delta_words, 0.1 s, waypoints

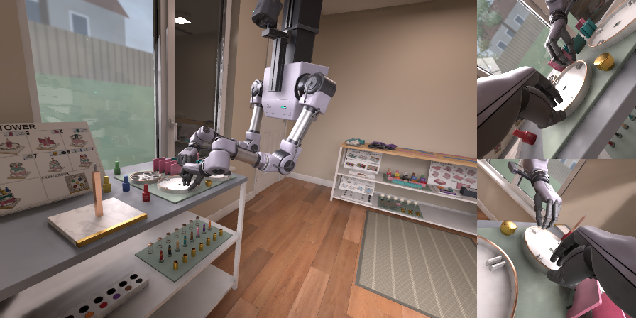R -225 347 1043, -6 93 -37, -17 -37 -91, 15, tips 15 32 124, 22 62 125, 5 62 125, -11 41 66, -27 38 60. L -183 347 873, -42 90 13, 56 38 -74, 15, tips 15 -32 124, 22 -62 125, 5 -62 125, -11 -40 66, -27 -38 60. Base. Camera 390, 2 24 97, 100 -8 0

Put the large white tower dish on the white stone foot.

R right 1 down 12 near 1 cw 1 close 1t500499500i500500500m500500500r500499500l500500500 L down 13 tipaway 0 open 1t500500500i500500500m500500500r500500500l500500500 B500500500
